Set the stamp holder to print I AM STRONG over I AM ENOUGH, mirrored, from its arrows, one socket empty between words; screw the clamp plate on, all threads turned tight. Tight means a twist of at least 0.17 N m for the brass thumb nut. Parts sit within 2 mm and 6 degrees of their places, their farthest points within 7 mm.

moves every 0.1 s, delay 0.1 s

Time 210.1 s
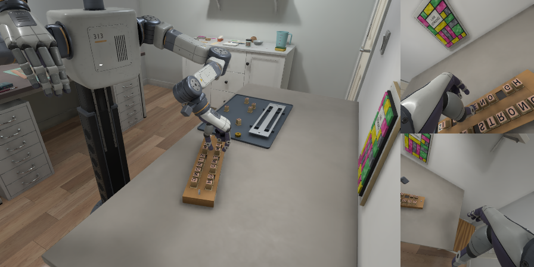C531 R423545378500600500573500431096t515488623i521606624m504606625r487607622l472604602e332536389 L519619435501600500401501514017t515475624i515431626m507456574r490460566l479460559e521568517

L521501557500490501500l500501501e515497548
L521501558500489500500
L520501558501489500500
L520500557501490500500
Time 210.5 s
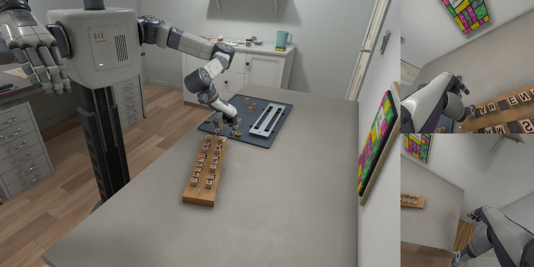C531 R423545378500600500573500431096t515488623i521606624m504606625r487607622l472604602e332536389 L527619459500600499400500498017t515475624i515431626m507456574r490460566l478461560e527567539

L521500558501490500500e503492552
L521500557500490500500e500489552
L520500557500489500500e497488552
L520500558501489500500e493489551
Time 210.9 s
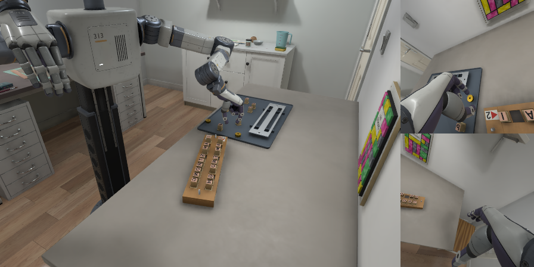C531 R423545378500600500573500431096t515488623i521606624m504606625r487607622l472604602e332536389 L536619484500600499401500483017t515475624i515431626m507456574r490460566l478461560e527563562

L521500557501489500500e490487550
L520502556500490500500e487484548
L517506550500491500500
L515513543500492500500
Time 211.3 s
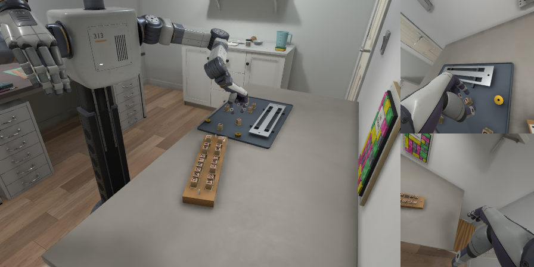C531 R423545378500600500573500431096t515488623i521606624m504606625r487607622l472604602e332536389 L545620508500600500405500469017t515475624i515431626m507456574r490460566l478461560e522557582

L510519528500495500500
L506523514
L503519505501499500500
L501512501
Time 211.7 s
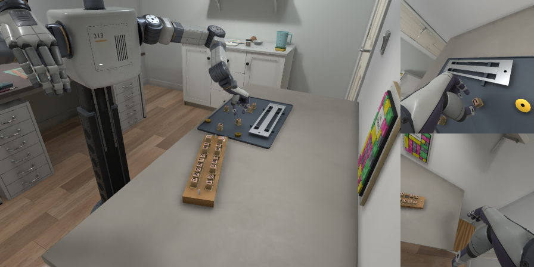C531 R423545378500600500573500431096t515488623i521606624m504606625r487607622l472604602e332536389 L548629516500600500407500464017t515475624i515431626m507456574r490460566l478461560e519558587

L500505500
L499502500
hold
hold
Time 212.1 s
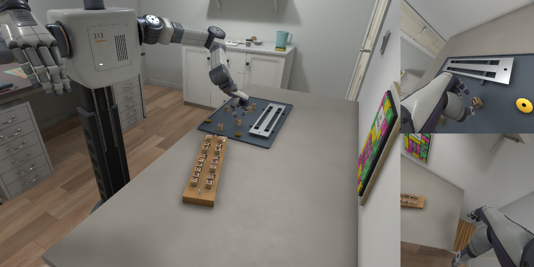C531 R423545378500600500573500431096t515488623i521606624m504606625r487607622l472604602e332536389 L548630516500600500407500464017t515475624i515431626m507456574r490460566l478461560e519558587

hold
L500505499500499500500
L499511499
L499515499
L500515500
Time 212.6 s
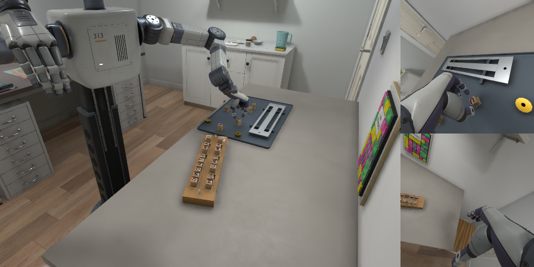C531 R423545378500600500573500431096t515488623i521606624m504606625r487607622l472604602e332536389 L547633516500600500407500463017t515475624i515431626m507456574r490460566l478461560e520560585

L500512500
L500509500
L500505500
hold
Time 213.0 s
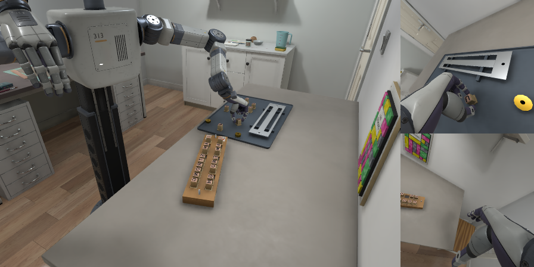C531 R423545378500600500573500431096t515488623i521606624m504606625r487607622l472604602e332536389 L547638516500600500407500463017t515475624i515431626m507456574r490460566l478461560e520562584

hold
Lt500495500i500506500
hold
Lt500495500i501506500
